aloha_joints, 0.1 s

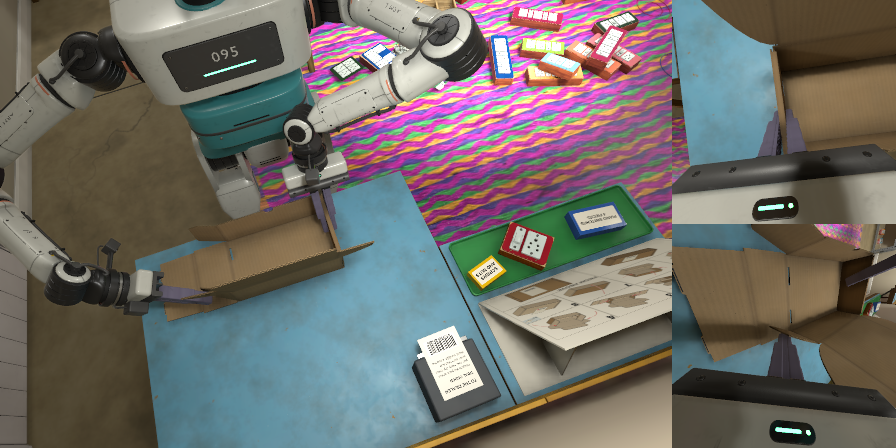R joints 57 69 -72 103 -67 55 -147, 445 -210 49, 10 66 -74, 22 71 66, 0. L joints 105 22 -124 134 -123 69 -60, 362 91 37, 37 -1 -93, 0 -100 1, 9. Torso joints 340. Base. Camera 811 48 917, -45 6 -89, 30 95 -9
[1.829, 0.392, -2.169, 2.340, -2.138, 1.202, -1.052, 0.07, 0.992, 1.207, -1.255, 1.793, -1.168, 0.963, -2.563, 0.00, 0.340, 0.000, 0.000, 0.000]

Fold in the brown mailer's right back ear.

[1.827, 0.395, -2.170, 2.337, -2.139, 1.201, -1.047, 0.05, 0.949, 1.283, -1.278, 2.023, -1.322, 0.784, -2.437, 0.03, 0.340, 0.000, 0.000, 0.000]
